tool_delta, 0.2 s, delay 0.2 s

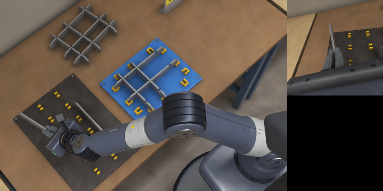R -320 1267 460, -68 58 44, 54 0 84, 6. Base. Camera 2209, -1 91 42, 100 1 0

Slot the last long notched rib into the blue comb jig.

R513500491500501500494
